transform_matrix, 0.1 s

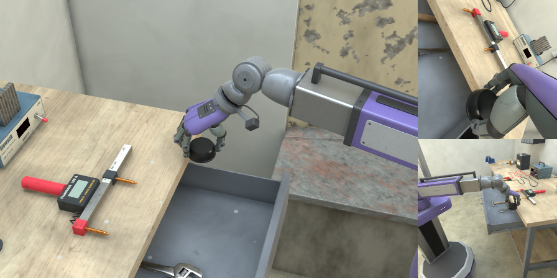R 593 403 921, 15 -7 -99, 34 94 -2, 56, tips 15 11 123, 22 82 123, 4 82 123, -13 75 119, -28 75 108. Camera -246 824 1776, 66 -35 -66, -48 -88 -1
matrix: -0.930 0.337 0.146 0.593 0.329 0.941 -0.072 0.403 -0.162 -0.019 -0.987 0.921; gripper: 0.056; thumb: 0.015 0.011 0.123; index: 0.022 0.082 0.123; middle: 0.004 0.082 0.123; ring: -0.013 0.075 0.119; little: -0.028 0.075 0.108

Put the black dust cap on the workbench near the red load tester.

matrix: -0.933 0.328 0.146 0.622 0.321 0.944 -0.072 0.420 -0.162 -0.020 -0.987 0.941; gripper: 0.042; thumb: 0.014 0.026 0.120; index: 0.020 0.070 0.122; middle: 0.004 0.074 0.122; ring: -0.013 0.073 0.119
